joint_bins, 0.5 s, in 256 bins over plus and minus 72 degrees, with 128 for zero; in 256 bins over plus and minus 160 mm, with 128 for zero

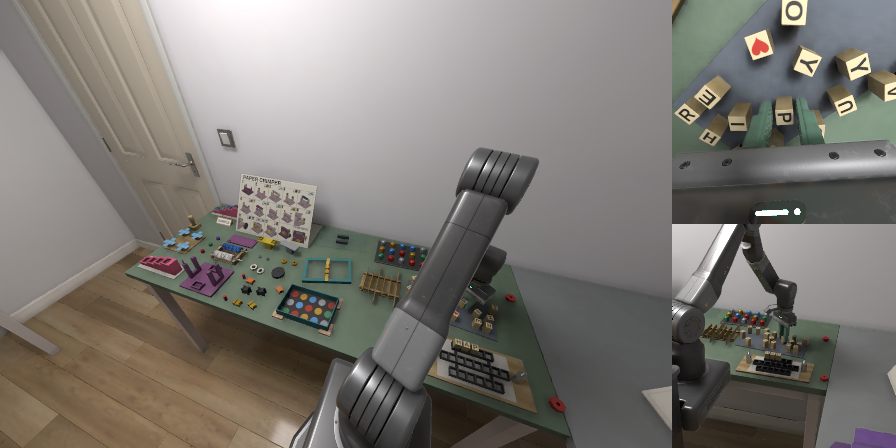R joints 21 54 86 0 40 18, 515 -244 39, 0 0 -100, 64 77 0, 25. Torso joints 475. Base. Camera -86 28 751, 75 27 -60, 34 -94 0

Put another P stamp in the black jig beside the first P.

128 124 128 128 132 128 0 128 128 128 128
